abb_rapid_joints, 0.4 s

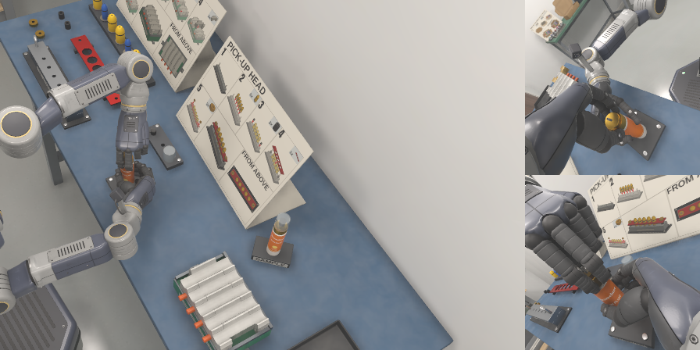R joints 77 0 -64 96 72 -64 3, 479 -81 937, 6 95 -30, 100 -6 0, 23, tips 16 28 124, 21 65 125, 4 68 125, -12 69 122, -28 64 109. L joints -50 80 78 52 -43 -114 -120, 480 -85 993, 0 0 -100, 60 80 0, 24, tips 17 -27 124, 24 -67 125, 5 -65 125, -10 -43 56, -22 -41 51. Torso joints 614. Base. Camera 56 -897 2268, 44 38 -82, 78 -60 14
T_ROB_R: MoveAbsJ [77.2,0.1,-63.6,95.7,72.2,-64.0,2.5], vmax, fine, tool0;
T_ROB_R: g_MoveTo 23.4;
T_ROB_R: Set_thumb [16.1,28.1,124.0];
T_ROB_R: Set_index [21.5,64.9,124.8];
T_ROB_R: Set_middle [3.7,68.0,124.8];
T_ROB_R: Set_ring [-12.3,68.6,121.6];
T_ROB_R: Set_little [-27.8,64.5,109.1];
T_ROB_L: MoveAbsJ [-49.5,80.0,77.5,51.9,-42.7,-114.3,-119.6], vmax, fine, tool0;
T_ROB_L: g_MoveTo 24.2;
T_ROB_L: Set_thumb [16.7,-26.8,124.0];
T_ROB_L: Set_index [24.0,-66.7,125.2];
T_ROB_L: Set_middle [5.0,-65.2,124.6];
T_ROB_L: Set_ring [-9.7,-43.0,55.7];
T_ROB_L: Set_little [-21.9,-41.4,50.8];
Set_torso [614.5];
Set_base [0.0,0.0,0.0];

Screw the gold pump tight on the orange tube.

T_ROB_R: MoveAbsJ [77.6,0.9,-63.0,95.7,73.1,-65.1,2.6], vmax, fine, tool0;
T_ROB_R: g_MoveTo 4.4;
T_ROB_R: Set_thumb [18.9,60.7,110.1];
T_ROB_R: Set_index [20.3,47.9,118.9];
T_ROB_R: Set_middle [4.0,57.2,121.6];
T_ROB_R: Set_ring [-12.5,64.9,120.4];
T_ROB_R: Set_little [-27.8,63.4,109.0];
T_ROB_L: MoveAbsJ [-45.7,84.3,84.2,39.5,-55.0,-115.5,-131.5], vmax, fine, tool0;
T_ROB_L: g_MoveTo 9.1;
T_ROB_L: Set_thumb [8.2,-58.9,110.9];
T_ROB_L: Set_index [22.0,-49.6,119.2];
T_ROB_L: Set_middle [6.0,-51.3,118.6];
T_ROB_L: Set_ring [-9.8,-42.4,55.8];
T_ROB_L: Set_little [-21.6,-41.5,50.8];
Set_base [0.1,0.0,0.0];
